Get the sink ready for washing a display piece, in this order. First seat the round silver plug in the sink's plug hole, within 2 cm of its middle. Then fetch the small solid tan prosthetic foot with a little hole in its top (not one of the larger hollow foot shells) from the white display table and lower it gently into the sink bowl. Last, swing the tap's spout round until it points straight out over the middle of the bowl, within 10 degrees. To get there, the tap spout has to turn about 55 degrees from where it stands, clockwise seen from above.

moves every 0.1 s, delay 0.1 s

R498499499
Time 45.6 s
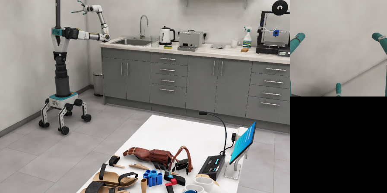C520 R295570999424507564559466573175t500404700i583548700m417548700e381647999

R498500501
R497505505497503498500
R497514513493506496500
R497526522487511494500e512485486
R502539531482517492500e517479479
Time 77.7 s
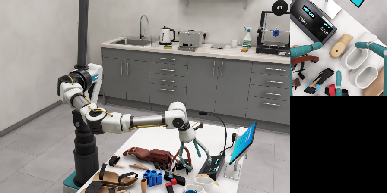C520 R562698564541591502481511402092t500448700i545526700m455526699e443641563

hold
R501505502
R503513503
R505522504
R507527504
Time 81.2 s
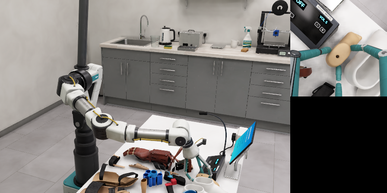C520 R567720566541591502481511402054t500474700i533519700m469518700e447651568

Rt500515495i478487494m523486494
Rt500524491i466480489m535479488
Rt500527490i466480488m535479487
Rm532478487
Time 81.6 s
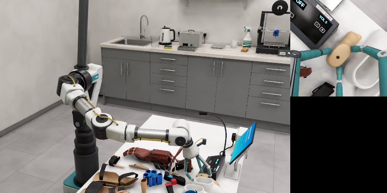C520 R567720565541591502481510402044t500477698i528518699m478518698e448650568

Ri469478488m525477489
Rt500524492m525476489
hold
Rm524475489
hold
Rt500524492i470477488
R499496502
R497490502i471477489m523474489
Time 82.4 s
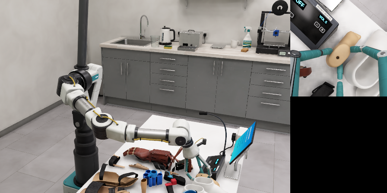C520 R567720565540591502481510402043t500476698i527517698m477517698e448650568

R495480502
R493468500i474477489
R490456500
R488445500i476476490m526479489
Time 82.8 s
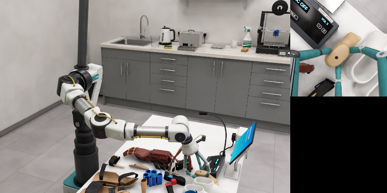C520 R565712565541591502481510402043t500475698i525517698m475513698e446647566

R485437502500501499500
R481432503
R476433506500503498500i477476490m525479490
R471435509501505497500
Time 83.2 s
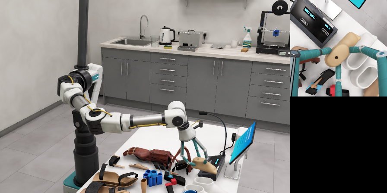C520 R560692566542591501480511403043t500474698i526516698m476513698e441639561

R465439513501507496500
R459443517501508495500i477475490m524479490
R454448521501510494500
R449454524501512493500
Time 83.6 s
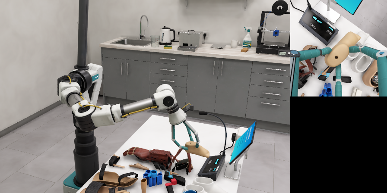C520 R548673570547588498472513405043t500474698i526515698m476513698e430633555

R447458526501513492500i477476490m522479490
R445460528501514491500
R444462529501514491500
R444463530501515491500i478475490
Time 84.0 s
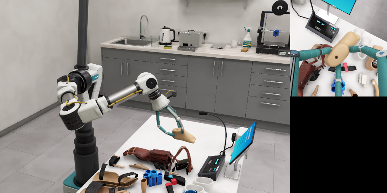C520 R532660579555583491459517410043t500474698i526515698m476513698e416629550

R444462530502515491500
R445463530502515492500i479475490m521479491
R446463529502514492500
R448465528501514492500e482483497
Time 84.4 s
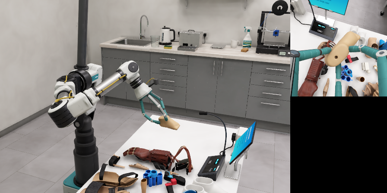C520 R514648588561577482447523418043t500473698i527514698m476513698e407625548

R452468525501513493500e486481499
R458472523501511494500m519479491
R465475519501509495500
R471480516500508495500
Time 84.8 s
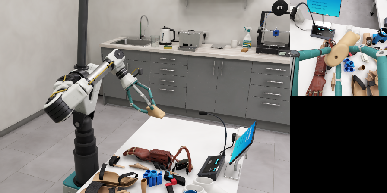C520 R501638595564572475439528426043t500473698i527514698m476513698e405618548

R479485512500506497500i480475491
hold
Rm518478492
hold
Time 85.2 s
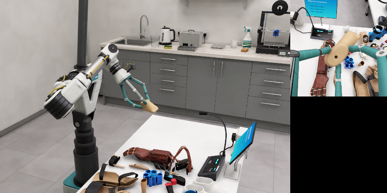C520 R496635597565571471436530430043t500473698i527514698m476513698e406616549

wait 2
Ri481475491m517478492
hold
R500498503
Rm516477492
hold
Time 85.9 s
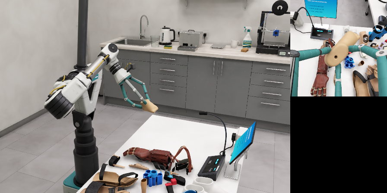C520 R496634597565571471436530430043t500473698i527514698m476512698e406616549

hold
hold
B500501501
B499505502
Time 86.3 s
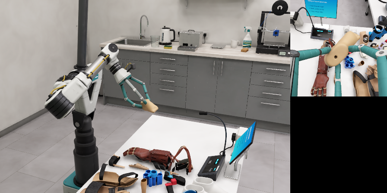C520 R496634597565571471436530430043t500472698i527513698m476512698e406616549

B499510504
B498515507
R501498505 B498520510
B497525512
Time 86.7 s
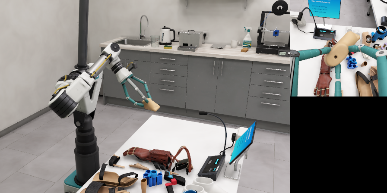C520 R499635605565571473437530428043t500472698i527513698m476512698e412615555

B496530514
B495534516
B495538519
B494542521
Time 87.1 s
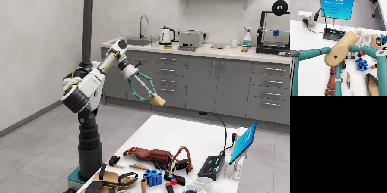C520 R508634624566571476441530425043t500472698i527513698m476512698e423615570

B493546523
B493550524
B493554526
B492557528
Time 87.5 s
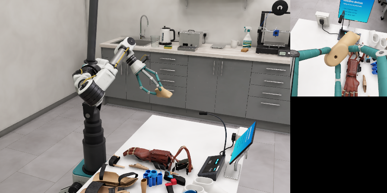C520 R518634653568571481446530421043t500472698i527513698m476512698e438615593

B491560530
R498498502500500499500 B491563531
B490566532
B490568533
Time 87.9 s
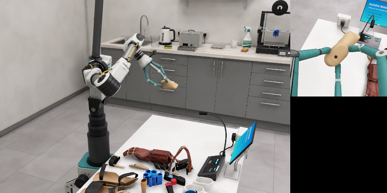C520 R528635692570571487454530416043t500472698i527513698m476512698e454615624

B490570534
B489571535
B489572536
B489573536
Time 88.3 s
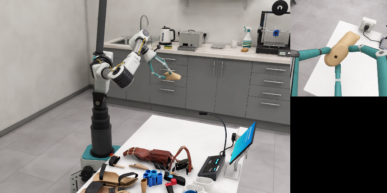C520 R536634736571570495463530412043t500472698i527513698m476512698e468616660

B489574536
B488574536
B489574536
B489573536
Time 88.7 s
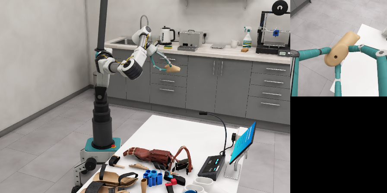C520 R538634783571570503473530409043t500472698i527513698m476512698e479616700

B489572536
Ri481476491m515477492 B489571535
B490570534
B490568533
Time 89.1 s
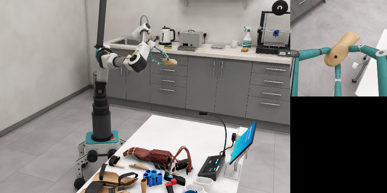C520 R536634828570570510483530406043t500472698i527513698m476511698e486616739

B490566532
B490563531
B491560530
B492557528
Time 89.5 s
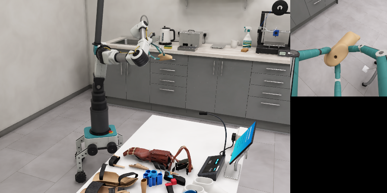C520 R529634867569570517492530405043t500472698i526513698m476511698e488616774

R499499500 B493554526
B493551525
B493547523
B494543521
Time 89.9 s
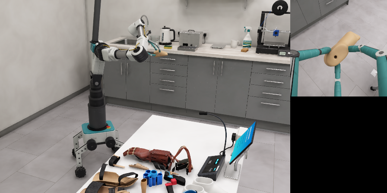C520 R522635899567570522499530405043t500472699i526513698m476511698e487616802

B495538519
B495534517
B496530514
B497525512
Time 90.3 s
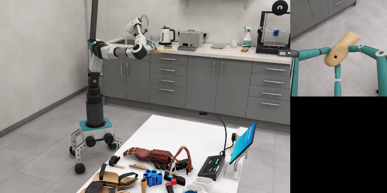C520 R515634920566570526504530405043t500472699i526513698m476511698e485616821

B498520510
B498515508
B499510505
B499505502
